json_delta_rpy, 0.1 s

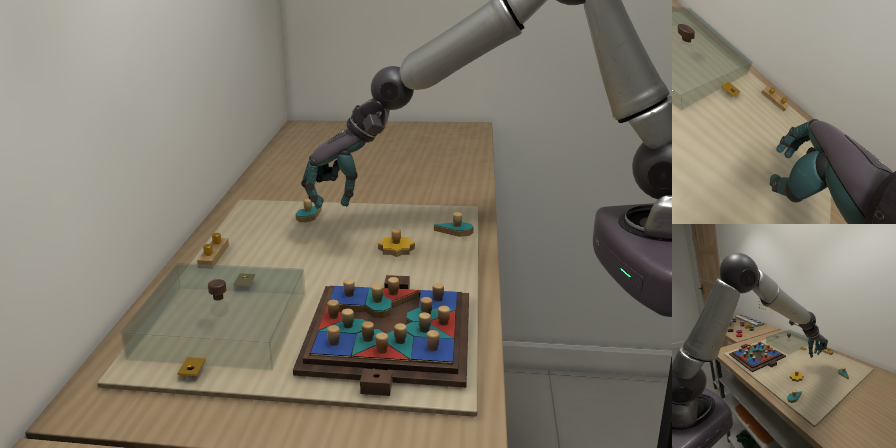R 610 -185 105, 1 1 -100, 98 -19 1, 33, tips 15 23 124, 24 71 126, 6 71 125, -10 40 66, -22 39 59. Base. Camera 684 1126 626, -6 -92 -40, -100 8 -4

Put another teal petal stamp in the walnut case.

{"arm": {"position": {"x": 7.7, "y": -26.6, "z": -0.9}}}
